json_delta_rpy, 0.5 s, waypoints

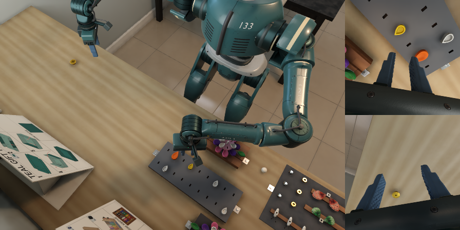R 361 -480 158, 1 0 -100, 77 64 1, 62. L 495 105 88, -1 0 -100, 61 -79 0, 25. Base. Camera 806 255 962, -40 -29 -87, -59 81 1

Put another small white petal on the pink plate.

{"right": {"position": {"x": -0.1, "y": 0.1, "z": 0.1}}, "left": {"position": {"x": 89.0, "y": -38.4, "z": -10.3}, "rotation": {"roll": 0.2, "pitch": -0.4, "yaw": -34.8}}, "base": {"forward": 0.1, "left": 0.3, "turn_left": 0.0}}
